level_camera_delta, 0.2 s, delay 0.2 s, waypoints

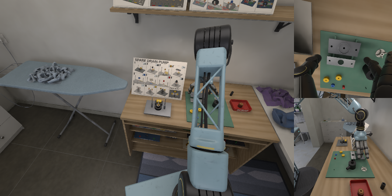R 417 760 817, -1 100 -1, 100 1 -5, 132, tips 0 -79 176, 30 125 157, 0 76 178, -30 124 157. Camera 1639, 0 71 70, 100 0 0

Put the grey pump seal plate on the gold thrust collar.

R505513520500513499501i500500500m500501500r500500500
